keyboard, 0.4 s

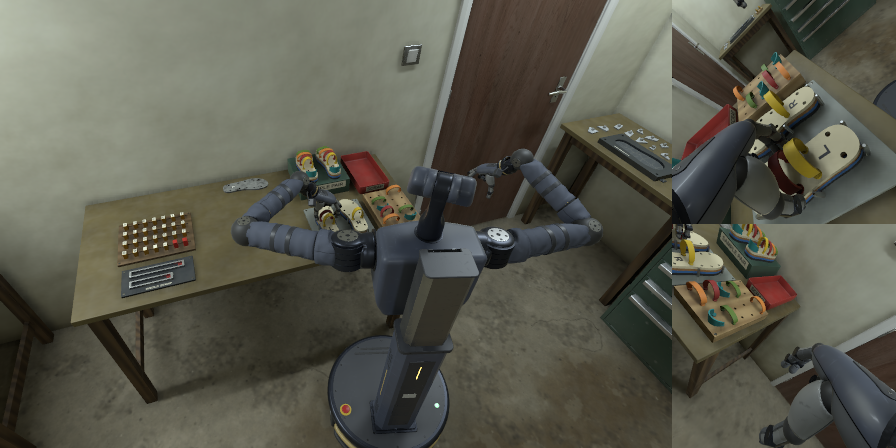R 598 974 1211, 0 100 0, -62 0 78, 82, tips 15 -2 124, 24 95 125, 6 95 125, -10 41 66, -21 39 59. L 4 1108 1174, 0 100 2, -95 1 -32, 63, tips 15 -7 125, 24 -86 125, 6 -86 126, -10 -40 61, -22 -39 55. Base. Camera 1143, 3 70 71, 100 -4 0

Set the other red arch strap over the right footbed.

R> x1 L> r31 index -1 0 0 ring 0 1 2 little 0 0 2
